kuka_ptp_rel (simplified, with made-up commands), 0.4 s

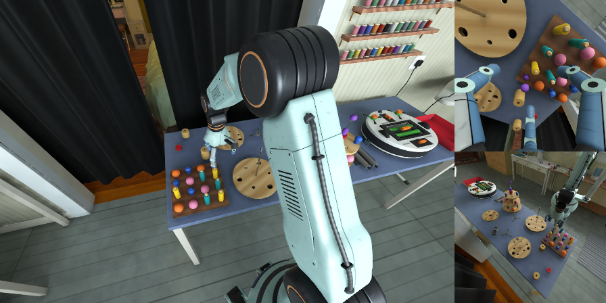R joints 6 26 99 1 48 -82, 488 -52 174, -1 0 -100, 25 97 0, 99, tips 0 -62 147, 48 28 147, -48 28 147. Torso joints 277. Base. Camera 41 170 745, 58 -34 -74, -51 -86 0

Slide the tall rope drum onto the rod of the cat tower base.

PTP_REL {A1 -0.70, A2 13.97, A3 -18.47, A4 -0.21, A5 4.55, A6 8.39}
GRIP(70.0)
SET_thumb({thumb_x 0.0, thumb_y 9.9, thumb_z 0.0})
SET_index({index_x -10.7, index_y -5.9, index_z 0.0})
SET_middle({middle_x 10.7, middle_y -5.8, middle_z 0.0})
